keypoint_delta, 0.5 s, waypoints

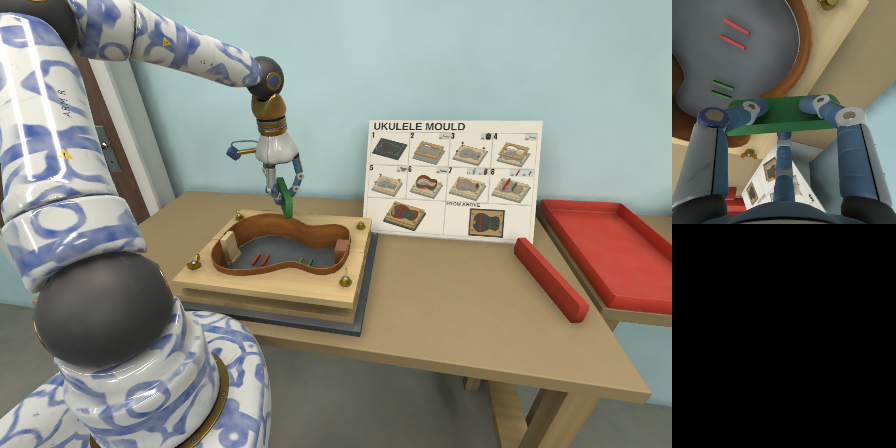R -137 312 680, 1 99 12, 26 -11 96, 32, tips 0 -29 147, 26 13 147, -11 7 148. Base. Camera 463, -2 51 86, 100 4 0

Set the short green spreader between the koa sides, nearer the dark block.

R544529403490498504512507459t500502499i497501500m507496497 B500500500
